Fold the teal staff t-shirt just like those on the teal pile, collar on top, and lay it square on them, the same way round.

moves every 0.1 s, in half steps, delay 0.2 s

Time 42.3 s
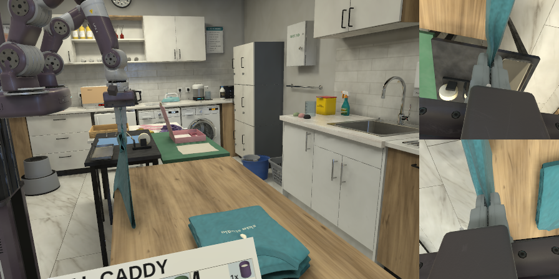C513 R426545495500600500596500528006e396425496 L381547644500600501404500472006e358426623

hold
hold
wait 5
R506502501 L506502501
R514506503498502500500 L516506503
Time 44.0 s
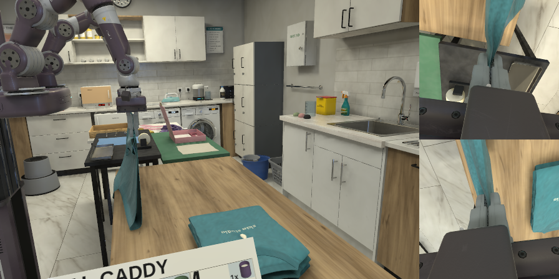C513 R435550497500600499596500528006e404432498 L391552647500600500404500472006e365433625

R531530510 L533530510
R531532510 L533532508
R533532508 L531532508
R533532508 L531532510498500498500
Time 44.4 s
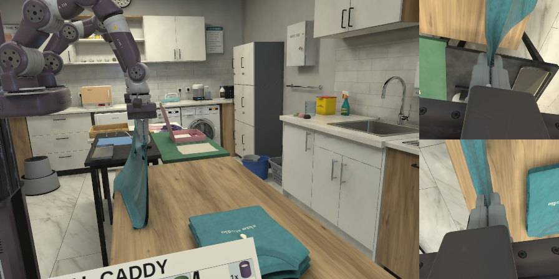C513 R443557500500600499596500528006e410439500 L399558649500600500404500472006e371440628

R533534508 L533532510
R533534508 L535532511
R533534508 L533534508
R531532508 L531532508
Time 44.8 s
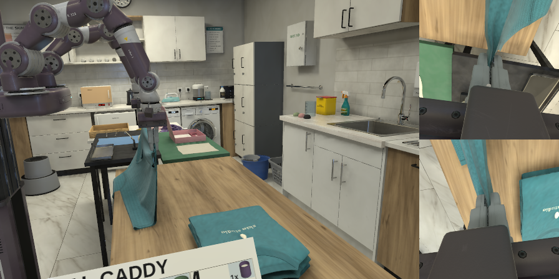C513 R451565502500600499596500528006e416448501 L406566651500600499404500472006e377449630

R529530508 L531530508
R529530508 L529530508
R529528508 L529528508
R527528507 L529526510
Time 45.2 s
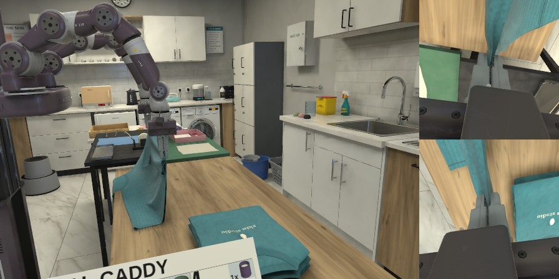C513 R459572504500600499596501528006e420457503 L414574653500600499404500472006e382458631

R525526507 L525524507
R523522506 L523522506
R521522506 L519522506
R517520505 L519518506
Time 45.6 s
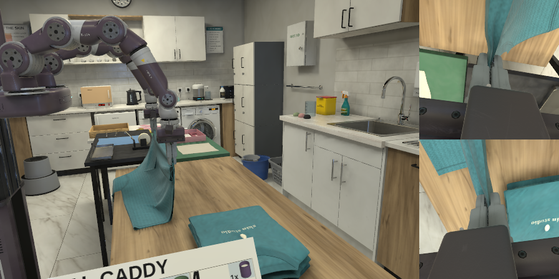C513 R465579506500600499596500528006e424466504 L421581655500600499404500472006e385467632

R516516503 L517516505
R514514503 L513514505
L508506501
R500500500
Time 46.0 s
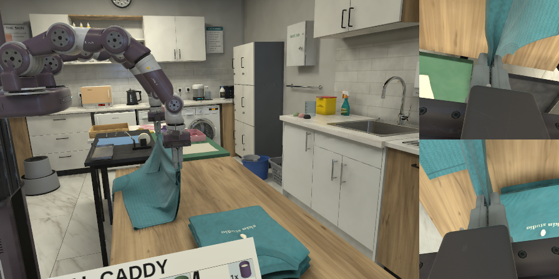C513 R470584507500600499596500528006e425473505 L425586657500600499404500472006e387475632

hold
hold
hold
hold
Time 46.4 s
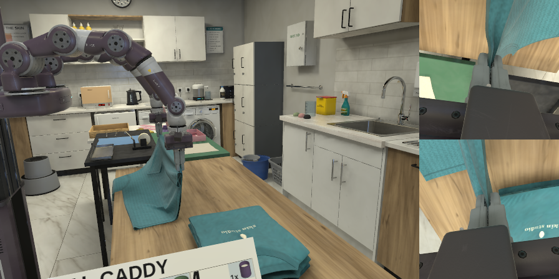C513 R471585508500600499596500528006e426475505 L427587657500600500404500472006e388476632

hold
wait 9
L496498499
R496498497 L494498499 B501500500
R494498497 L492498499 B503500500
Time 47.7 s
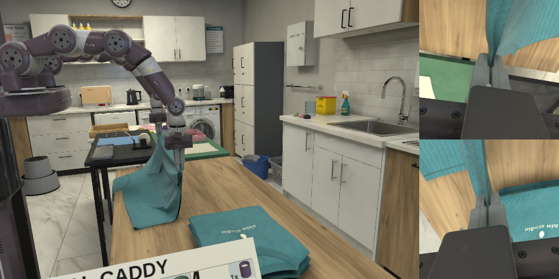C513 R471585508500600499596500528006e426475505 L427587657500600500404500472006e388476632

R491498496 L492496499 B504500500
R489498496 L491498496 B505500500
R487498493 L487498495 B506501500
R485498493 L485498495 B507501500
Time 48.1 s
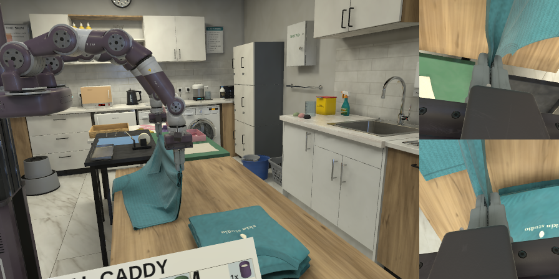C513 R471585507500600499596500528006e426474505 L426587657501600500404500472006e388476632

R481498492 L483498495 B508501500
R481496492 L479498494 B509501500
R479496492 L479498494 B510501500
R477498492 L477498492 B511500500
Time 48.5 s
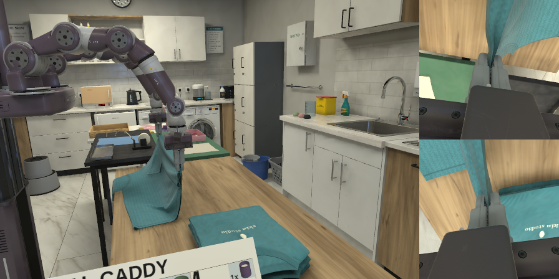C513 R471585507500600499596500528006e429472505 L426587657501600500404501472006e390474634

R477498492 L475496491 B512500500
R474498489 L473496491 B513501500
R472498488 L471498490 B513501500
R469498490 L471498490 B514501500
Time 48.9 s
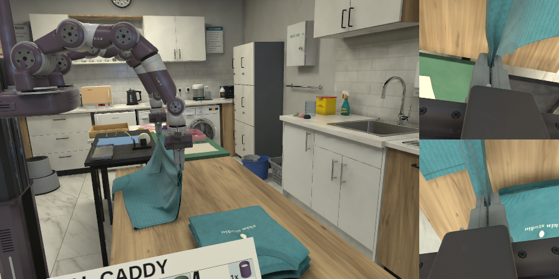C513 R471585507500600500596500528006e433470506 L426586657501600500404501472006e394471635

R470496488 L470500488 B515501500
R470498488 L471498490 B515501499
R470498488 L469498490 B515501499
R468498486 L468498488 B516502500
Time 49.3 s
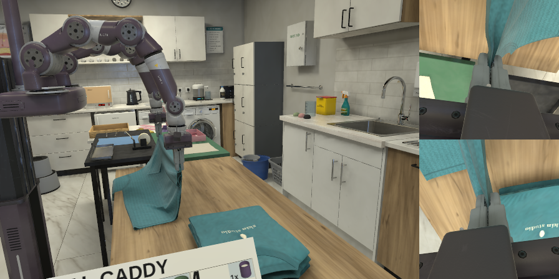C513 R471585507501600500596500528006e437467507 L426587657501600500404501472006e398468638

R468498486 L466498487 B517502500
R467498490 L467498490 B517501500
R468498488 L467498490 B517501500
R466498485 L466498487 B517501500
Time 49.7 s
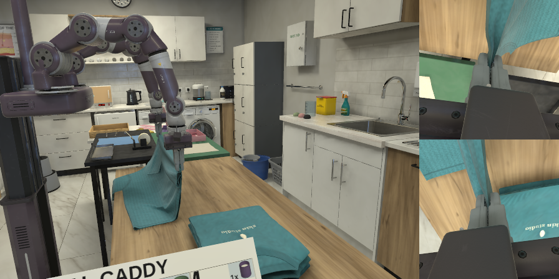C513 R471585507500600500596500527006e443464507 L426587657501600500404501472006e403465640

R466498487 L466498487 B516501500
R468498488 L465498489 B516501500
R466496487 L467498490502500500500 B516501500
R468496488 L467498490 B516501500
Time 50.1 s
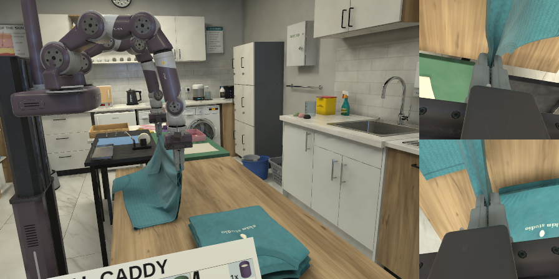C513 R471585507500600500596500528006e448462508 L426587657501600500404501472006e408463643

R470498488 L469498490 B515501500
R472500488 L469498490 B515501500
R472498488 L471500490 B514501500
R472498488 L471498490 B514501500
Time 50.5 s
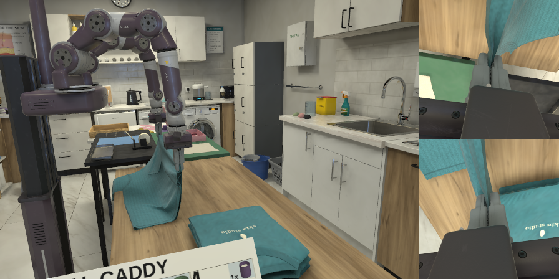C513 R471585507500600500596500528006e454460508 L426587657500600500404500472006e412461646

R474498489 L473498491 B513501500
R475498491 L475498491 B512501500
R477498492 L477498492 B512501499
R479498492 L477498494 B511501499
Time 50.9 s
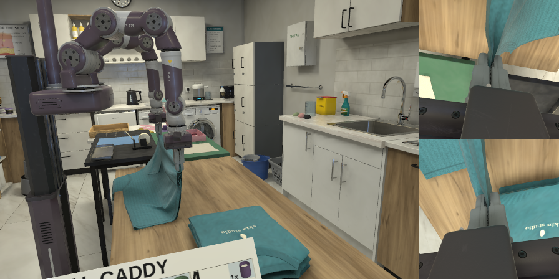C513 R471585507500600500596500528006e458459508 L426587657500600500404500472006e416460648

R481498492e498500498 L479498494e484500497 B509501500
R483496493 L483498495 B508501500
R483496493 L483498495 B508500500
R487498495 L485498495 B506500500
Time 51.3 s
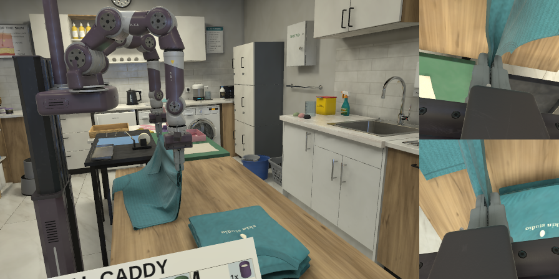C513 R471585507500600500596500527006e462459508 L427587657500600500404500472006e419460650

R491500496 L489498496 B505500500
R493498497 L491498496 B504501500
R493498497 B503501500
Re477502502 Le486504489
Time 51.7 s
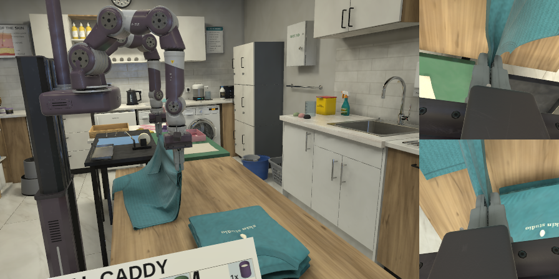C513 R471585507500600500596500527006e463459508 L427586657500600500404500472006e420460651

Re479502502 L496498499
Re479502504 L496498499
Re479502504 Le486504489
Re479502504 Le486504489
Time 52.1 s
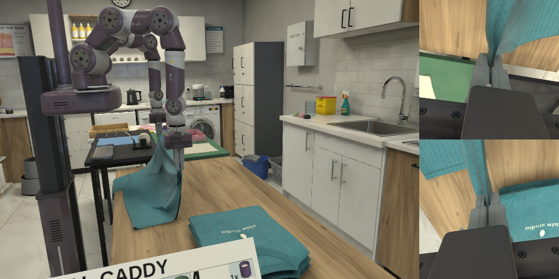C513 R471585507500600500596500527006e464459508 L427586657500600500404500472006e421459651

Re479502504 Le488502490
Re479502504 Le487502491
Re479502502 Le487502491
Re479502502 Le487502491
Re479502502 Le487502491
Re479502502 Le487502491
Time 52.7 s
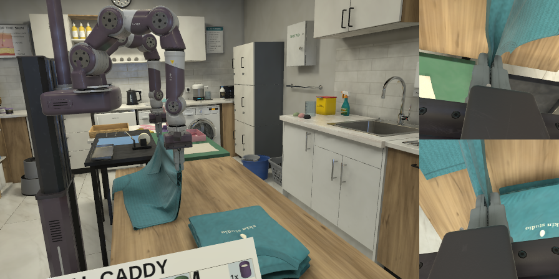C513 R471585507500600500596500527006e464459508 L427587657500600500404500472006e420460651

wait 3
R498498500
hold
Re498500502 Le498500498
Re494500501 L498496500e497500495
Re492500500 Le497498495
